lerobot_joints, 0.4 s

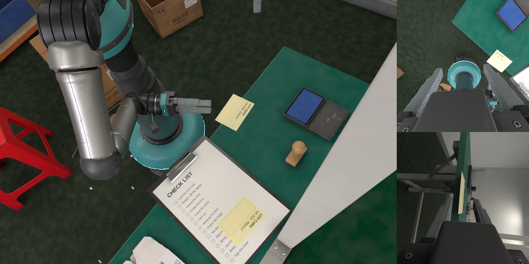R joints -11 45 -78 112 -84 -89 29, 233 -171 15, 97 -17 -14, 13 -11 99, 40. L joints 97 15 -84 90 97 -98 75, 400 -23 256, 0 0 -100, 0 -100 0, 80. Torso joints 213. Camera 279 -644 787, -9 45 -89, 98 -11 -16
{"right_j1.pos": -10.9, "right_j2.pos": 44.9, "right_j3.pos": -78.3, "right_j4.pos": 111.9, "right_j5.pos": -84.1, "right_j6.pos": -89.2, "right_j7.pos": 29.1, "right_grip.pos": 50, "left_j1.pos": 97.3, "left_j2.pos": 15.0, "left_j3.pos": -84.1, "left_j4.pos": 89.5, "left_j5.pos": 97.0, "left_j6.pos": -97.8, "left_j7.pos": 75.4, "left_grip.pos": 100, "t1.pos": 213.3}

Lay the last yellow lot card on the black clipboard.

{"right_j1.pos": -7.8, "right_j2.pos": 45.4, "right_j3.pos": -75.9, "right_j4.pos": 112.1, "right_j5.pos": -80.1, "right_j6.pos": -85.8, "right_j7.pos": 28.4, "right_grip.pos": 50, "left_j1.pos": 97.2, "left_j2.pos": 15.0, "left_j3.pos": -84.1, "left_j4.pos": 89.3, "left_j5.pos": 97.0, "left_j6.pos": -97.8, "left_j7.pos": 75.2, "left_grip.pos": 100, "t1.pos": 213.3}
